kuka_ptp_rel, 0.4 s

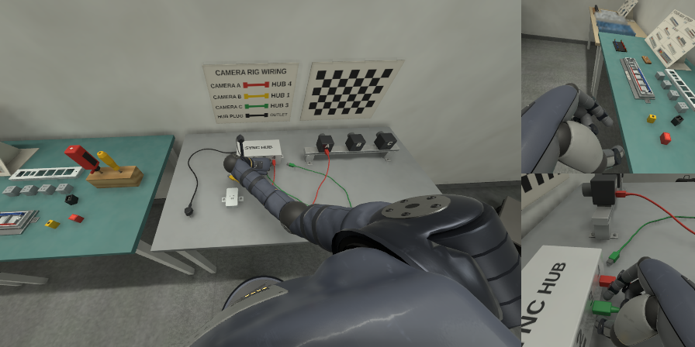R joints 29 0 -18 61 -44 -96 149, 601 -300 45, 52 -35 -78, -54 -84 3, 11, tips 13 30 124, 16 69 126, 7 44 66, -10 42 57, -22 41 52. L joints 3 116 -50 128 -6 -46 -167, 428 520 254, 70 -19 -68, -26 -97 0, 16, tips 15 -25 124, 15 -69 126, 6 -43 74, -10 -41 66, -21 -39 60. Torso joints 840. Base. Head -27 53. Camera 116 -34 693, 53 -28 -80, -46 -89 0

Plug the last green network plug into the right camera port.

R: PTP_REL {A1 -2.25, A2 0.55, A3 -0.31, A4 6.03, A5 -0.36, A6 -2.51, A7 -2.62}
R: GRIP(18.7)
R: SET_thumb({thumb_x 0.6, thumb_y -3.1, thumb_z -0.1})
R: SET_index({index_x -1.0, index_y 1.1, index_z -1.0})
R: SET_middle({middle_x -0.5, middle_y -0.4, middle_z 3.7})
R: SET_ring({ring_x 0.1, ring_y 0.1, ring_z 3.0})
R: SET_little({little_x 0.8, little_y -2.0, little_z 4.4})
L: PTP_REL {A1 0.09, A2 0.08, A3 -0.14, A4 0.10, A5 -0.11, A6 -0.04, A7 0.12}
L: GRIP(15.6)
